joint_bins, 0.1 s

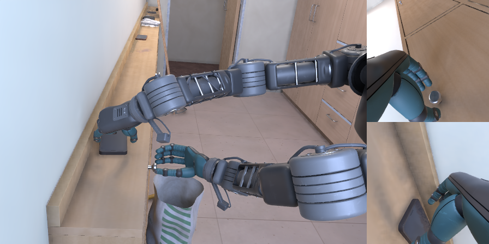R joints 79 2 -75 56 20 -91 29, 714 -77 990, 5 -65 -76, 100 9 -1, 49, tips 15 2 126, 15 90 126, 6 43 74, -10 41 65. L joints 82 13 -120 94 -31 -53 40, 596 -109 899, 99 -1 -11, 0 100 -1, 42, tips 15 -19 124, 21 -75 125, 4 -75 125, -12 -76 122. Torso joints 306. Base. Camera 629 733 1398, -9 -91 -40, -99 6 9

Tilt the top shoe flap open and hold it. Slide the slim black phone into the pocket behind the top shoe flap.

126 128 127 127 127 130 129 96 128 125 128 128 132 128 128 128 128 128 128 128 124 129 132 124 125 132 126 112 128 128 128 128 128 128 128 128 128 128 128 128 129 128 128 128
